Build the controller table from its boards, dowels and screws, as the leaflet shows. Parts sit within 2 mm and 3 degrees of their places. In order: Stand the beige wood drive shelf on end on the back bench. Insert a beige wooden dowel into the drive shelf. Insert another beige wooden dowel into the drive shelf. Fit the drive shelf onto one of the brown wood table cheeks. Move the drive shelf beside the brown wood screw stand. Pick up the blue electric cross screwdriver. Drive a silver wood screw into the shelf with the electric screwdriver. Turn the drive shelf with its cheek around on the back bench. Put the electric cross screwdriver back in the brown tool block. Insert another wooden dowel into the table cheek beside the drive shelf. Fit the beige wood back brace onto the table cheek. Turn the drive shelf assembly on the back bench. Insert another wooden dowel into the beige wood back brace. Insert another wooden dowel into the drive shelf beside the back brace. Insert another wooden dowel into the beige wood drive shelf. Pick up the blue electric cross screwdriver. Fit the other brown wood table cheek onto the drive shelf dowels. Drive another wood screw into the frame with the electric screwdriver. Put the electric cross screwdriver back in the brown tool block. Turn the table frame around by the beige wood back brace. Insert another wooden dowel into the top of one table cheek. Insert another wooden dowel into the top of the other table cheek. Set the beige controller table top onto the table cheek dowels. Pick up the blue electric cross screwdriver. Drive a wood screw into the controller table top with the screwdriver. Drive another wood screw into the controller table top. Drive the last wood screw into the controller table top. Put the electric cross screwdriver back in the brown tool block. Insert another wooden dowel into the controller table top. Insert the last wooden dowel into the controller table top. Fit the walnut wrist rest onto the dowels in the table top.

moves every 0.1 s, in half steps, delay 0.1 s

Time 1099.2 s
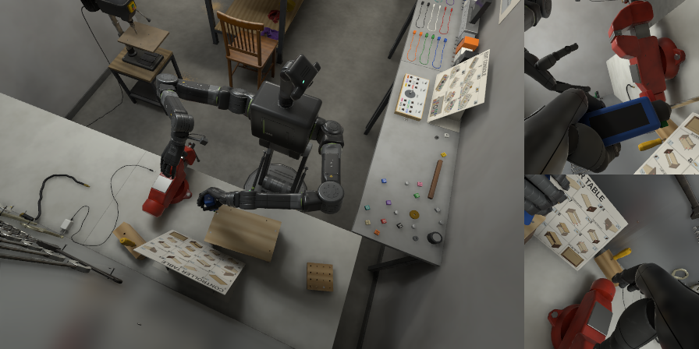C566 R407761382485599507458500409096t515488623i521605624m504606625r487607621l472604602e392735469 L437769338425550457550501413004t511465622i520439623m505454622r488446620l472445609e561732333

hold
L504530502
hold
L504530502
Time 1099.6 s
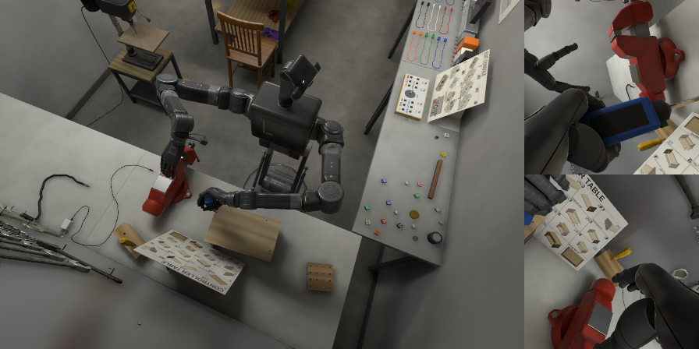C566 R407761382485599507458500409096t515488623i521605624m504606625r487607621l472604602e392735469 L437769338425550457550501413004t512465622i520439623m505454622r488446620l472445609e561732333

hold
L506532503
hold
hold
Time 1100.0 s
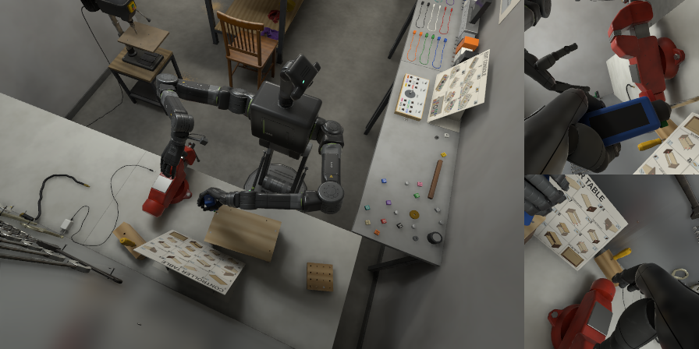C566 R407761382484599507458500409096t515488623i521605624m504606625r487607621l472604602e392735469 L438769338425550457550502414004t511465622i520439623m505454622r488446620l472445609e561733333

hold
L503532503
hold
L504532502
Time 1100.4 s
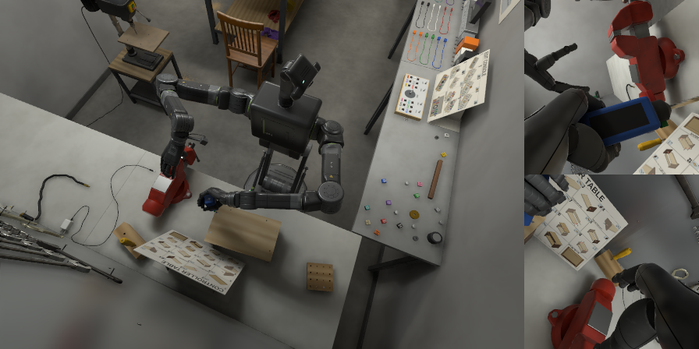C566 R407761382484599507458500409096t515488623i521605624m504606625r487607621l472604602e392735469 L437769338425550457550502414004t511465622i520439623m505454622r488446620l472445609e561733333

L504532502
hold
hold
L504534504
hold
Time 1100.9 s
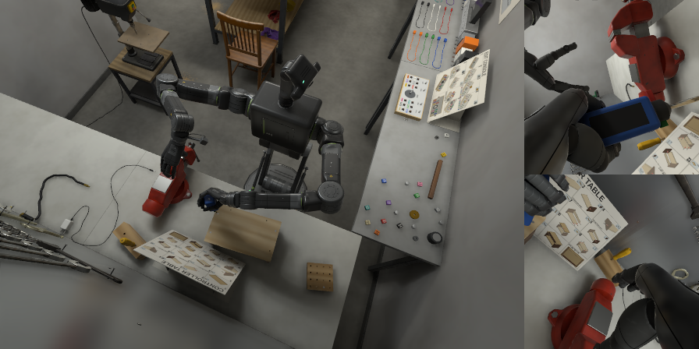C566 R407761382484599507458500409096t515488623i521605624m504606625r487607621l472604602e392735469 L437769338425550457551502414004t512465622i520439623m505454622r488446620l472445609e561732333

hold
hold
hold
L504536504
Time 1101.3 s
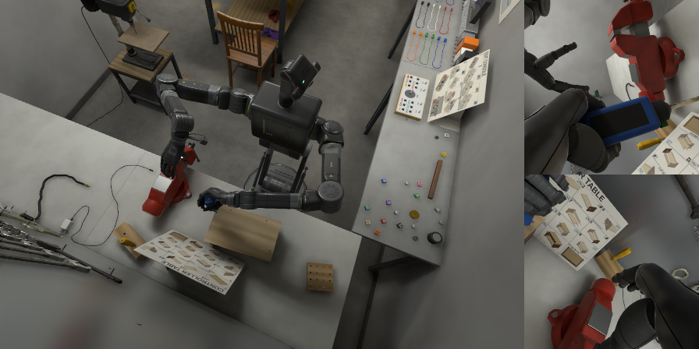C566 R407761383484599507458500409096t515488623i521605624m504606625r487607621l472604602e392735469 L437769338425550457551502414004t511465622i520439623m505454622r488446620l472445609e561732333

hold
hold
L504538504
hold
hold
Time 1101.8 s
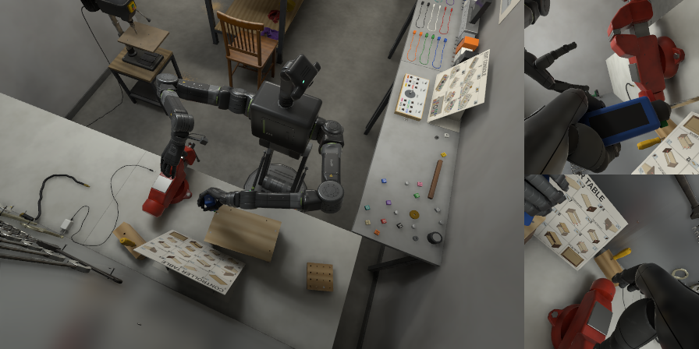C566 R407761383484599507458500409096t515488623i521605624m504606625r487607621l472604602e392735469 L437769338425550456551502414004t511465622i520439623m505454622r488446620l472445609e561732333

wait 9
L504538502
hold
hold
hold
hold
hold
hold
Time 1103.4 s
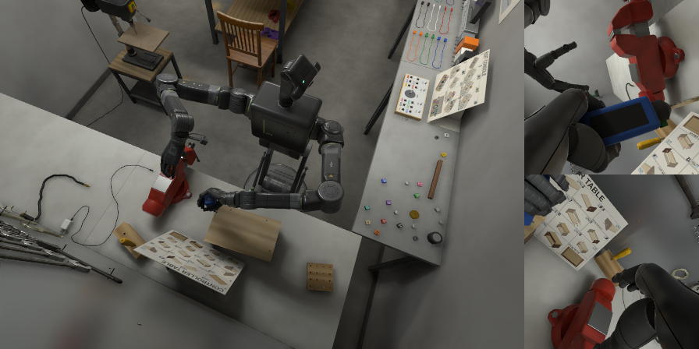C566 R407761383484599507458500409096t515488623i521605624m504606625r487607621l472604602e392735469 L437769338425550457551502414004t511465622i520439623m505454622r488446620l472445609e561732333

hold
L504538504
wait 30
L506520503t507471488i500514496m500503499r500501500
L506502503t507475490i500511497m499501499
L507478502t506478493i501510498m499501500e507500499
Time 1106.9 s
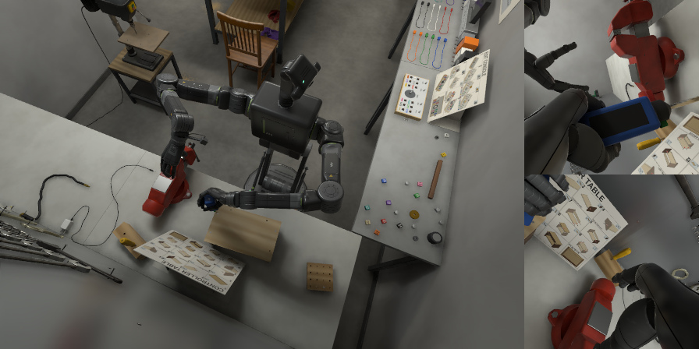C566 R407761383484599507458500409096t515488623i521605624m504606625r487607621l472604602e392735469 L438769338425551457551501414005t512466622i520439623m505453622r487446620l472445609e561732333

L513454496501502501500t505481494i501510498m499500500r500501500e513484502
L539438483503492503500t504483495i500509498e537464504
L566446465504484502500t501484495e562460504
L585460450504482502500t500485496m501500500e576468505
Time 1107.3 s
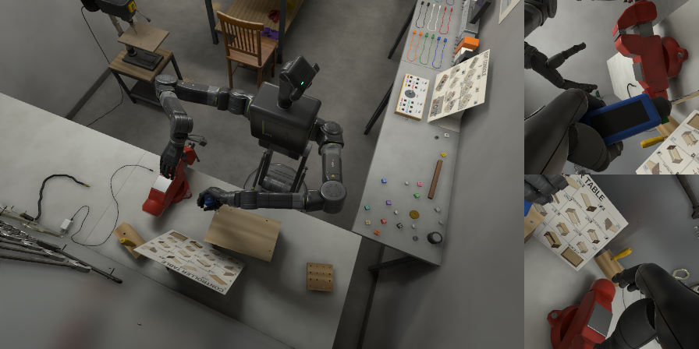C566 R407761382485599508458500409096t515488623i521605624m504606625r487607621l472604602e392735469 L440763336426551456552502414006t515466623i521436625m504452623r487446621l472445609e565728334

L589474440506482500500t500486496i500509498e580478506
L589484434504482499500t500486496e579488508
L588488433501482499500t499487496r501500500e579496511
L588494436501482499500
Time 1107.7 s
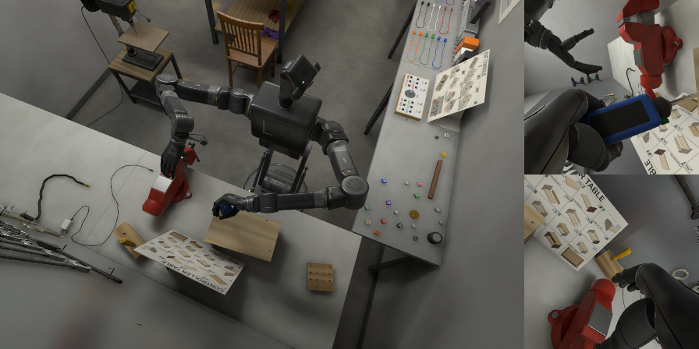C566 R407761382484599507458500409096t515488623i521605624m504606625r487607621l472604602e392735469 L459757324432552448563505422007t514466623i521436625m505452623r487446621l472445609e582723335

L591496439503482500500
L591500439501482499500
L592504437501482499500e569514517
L589506437501482499500e565518519
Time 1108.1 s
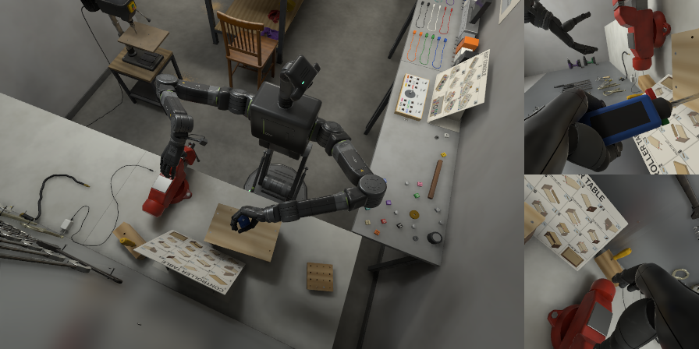C566 R407761382485599507458500409096t515488623i521605624m504606625r487607621l472604602e392735469 L477757310439552440572505431007t514466623i521436625m505452623r488445621l472445609e598726338

L591506439501484499500t499488497e562520521
L591510439501484499500e557520523
L591508439501482499500
L592512440500482497500
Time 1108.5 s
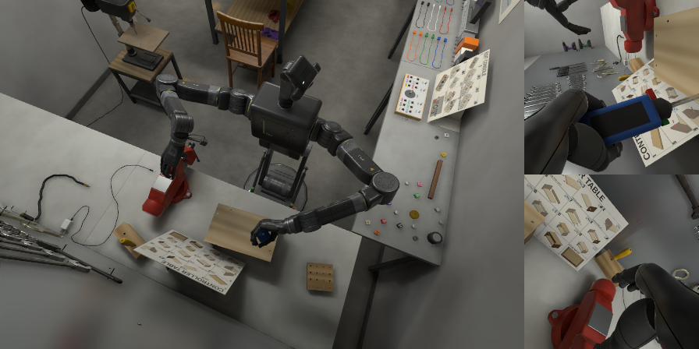C566 R407761382485599508458500409096t515488623i521605624m504606625r487607621l472604602e392735469 L496759297447553434580506440007t513466623i521436625m505452623r488445621l472445609e612731342

L591514442500482497500
L591516442499482499500
L592518443499482499500e540520525
L592520443500482497500e533512524
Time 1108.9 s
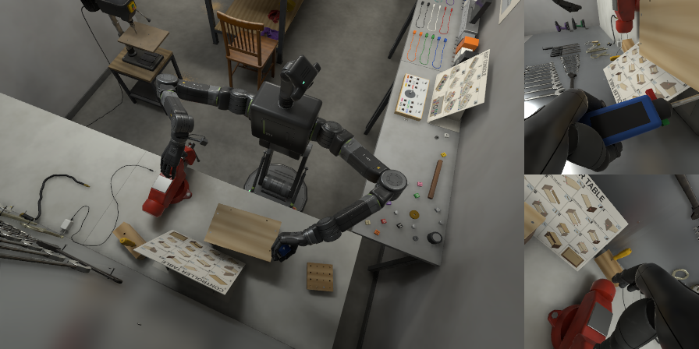C566 R407761382485599507458500409096t515488623i521605624m504606625r487607621l472604602e392735469 L516762284456553428587505451007t513466623i521436625m505452623r488445621l472445609e621736347

L591520444500480497500
L589524446499480499500t498488496
L589526446499480499500
L588530447499478499500
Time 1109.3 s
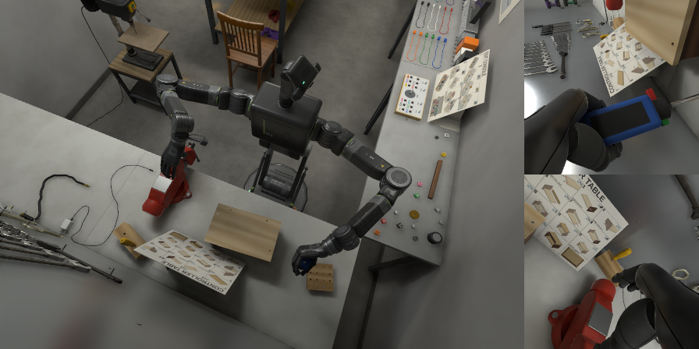C566 R407761382485599507458500409096t515488623i521605624m504606625r487607621l472604602e392735469 L536767271467553422593503463007t513466623i521436625m505452623r488445621l472445609e628740352

L583532448499476499500e515512513
L585540450499476499500e512512510
L581546451497474497500e510512507
L570552458497474497500e507510507
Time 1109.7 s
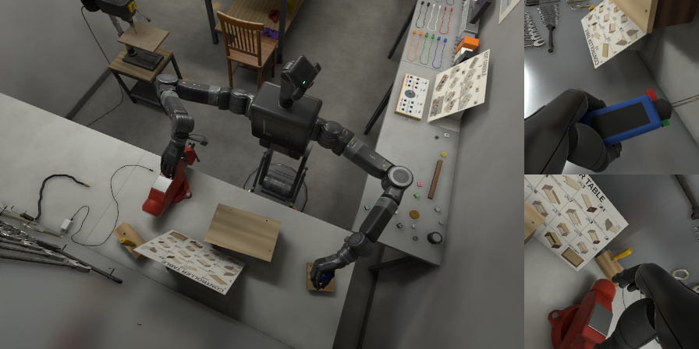C566 R407761382484599507458500409096t515488623i521605624m504606625r487607621l472604602e392735469 L554775260481552417598503479007t512466623i521436625m505452623r488445621l472445609e632744355

L558554465496474498500e503508503
L537550478499482499500
L519536491499488499500
L506518497
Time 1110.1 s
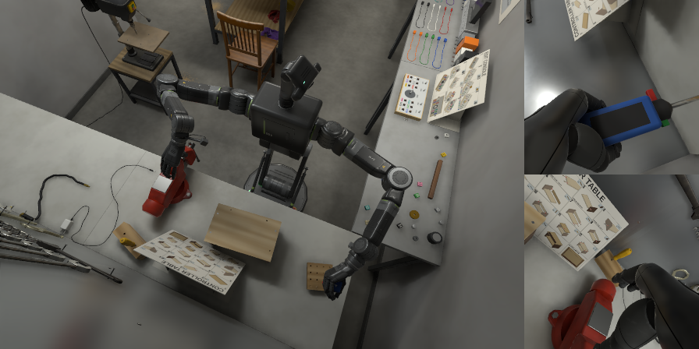C566 R407761382484598508458500409096t515488623i521605624m504606625r487607621l472604602e392735469 L567787252496551414600501495007t512466623i521436625m505452623r488445621l472445609e633746356

hold
hold
hold
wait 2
L496494504
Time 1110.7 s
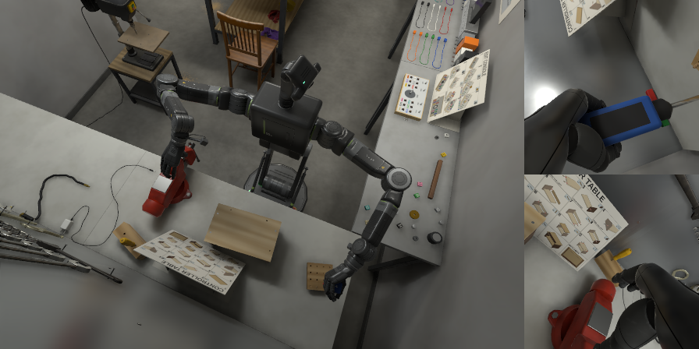C566 R407761382484598507458500409096t515488623i521605624m504606625r487607621l472604602e392735469 L568789251498550414600501498007t512466623i521436625m505452623r488445621l472445609e632747356

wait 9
Lt499489497i499510497r499500500
hold
hold
hold
hold
hold
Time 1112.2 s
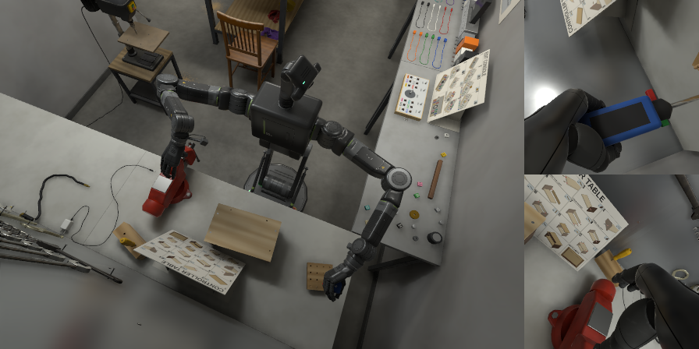C566 R407761382484598507458500409096t515488623i521605624m504606625r487607621l472604602e392735469 L568789251498550414600501498007t512466623i520437624m505452623r487444621l472445609e632747356

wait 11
L500504506497500503500
L501512507494500506500
L501514504
L500508500
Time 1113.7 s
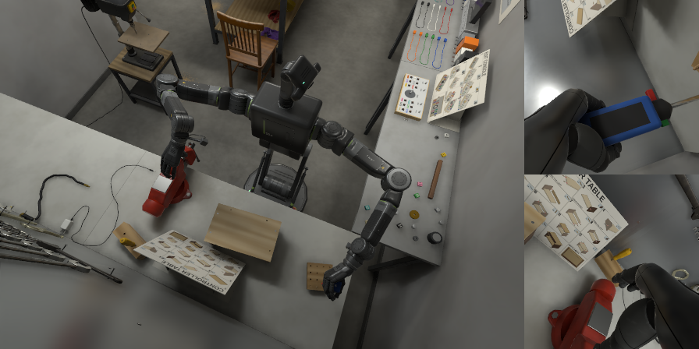C566 R407761382484598507458500409096t515488623i521605624m504606625r487607621l472604602e392735469 L568791252497548412600503498007t512466623i520437624m505452623r487444621l472445609e633749356

L499506499
L499508501
hold
hold
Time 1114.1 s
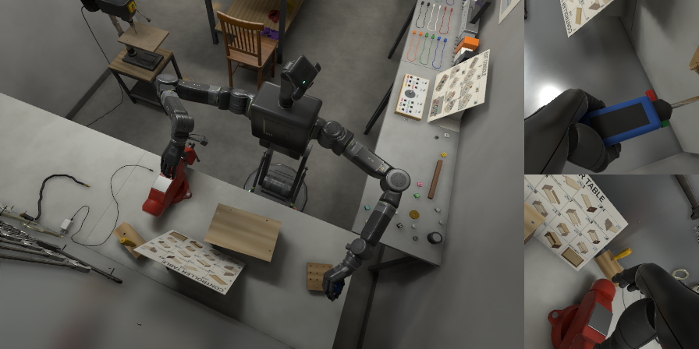C566 R407761382484599507458500409096t515488623i521605624m504606625r487607621l472604602e392735469 L568793252497548412600503498007t511466623i520437624m505452623r487444621l472445609e633750356

hold
L500502500
hold
Lt499489497i500508498r501502499
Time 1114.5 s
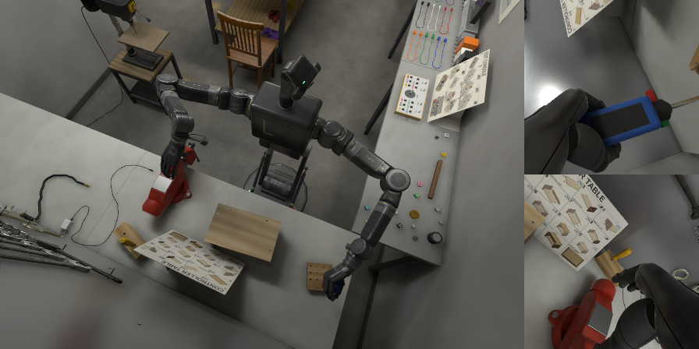C566 R407761382484599507458500409096t515488623i521605624m504606625r487607621l472604602e392735469 L568793251497548412600503498007t511466623i520437624m505452623r487444621l472445609e633750356

hold
hold
Lr500501500
hold
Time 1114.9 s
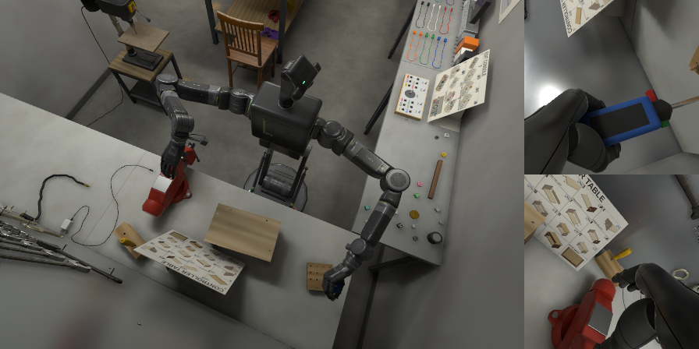C566 R407761382484599507458500409096t515488623i521605624m504606625r487607621l472604602e392735469 L568793251497548412600503498007t511466623i520437624m505452623r488445620l472445609e633750356

hold
hold
hold
hold
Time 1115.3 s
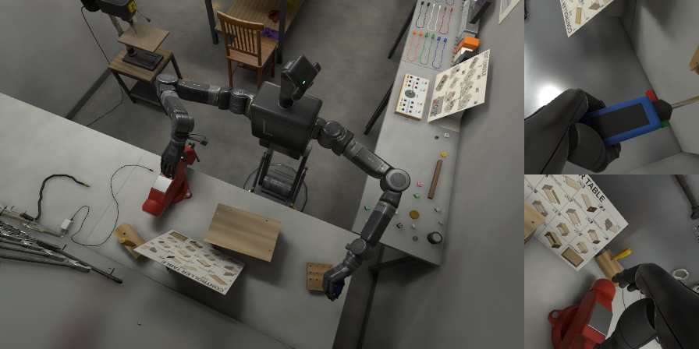C566 R407761382484599507458500409096t515488623i521605624m504606625r487607621l472604602e392735469 L568793251497548412600503498007t511466623i520437624m505452623r488444621l472445609e633750356

hold
hold
Lt501489498
hold
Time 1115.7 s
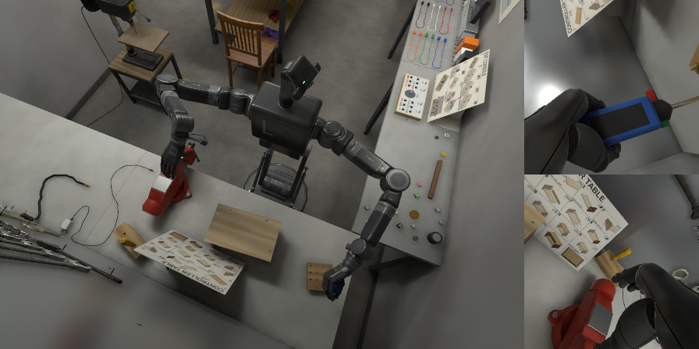C566 R407761382484599507458500409096t515488623i521605624m504606625r487607621l472604602e392735469 L568793251497548412600503498007t511466623i520437624m505452623r488444621l472445609e633750356

hold
hold
hold
hold
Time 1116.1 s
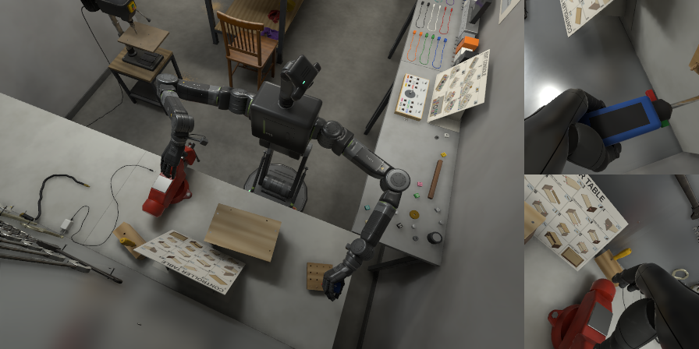C566 R407761382484599507458500409096t515488623i521605624m504606625r487607621l472604602e392735469 L568793251497548412600503498007t511467623i520437624m505452623r488444621l472445609e633750356

hold
hold
hold
hold
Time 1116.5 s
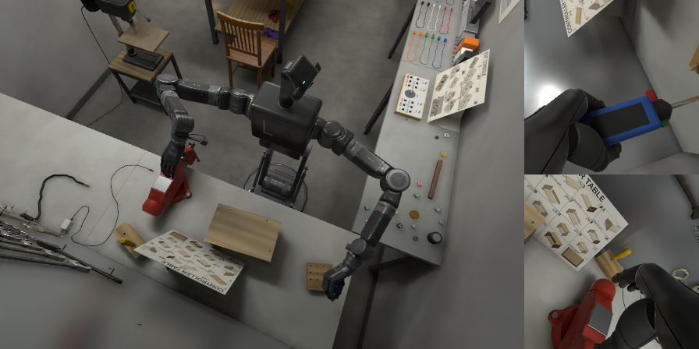C566 R407761382484599507458500409096t515488623i521605624m504606625r487607621l472604602e392735469 L568793251497548412600503498007t511467623i520437624m505452623r488444621l472445609e633750356

hold
hold
hold
hold
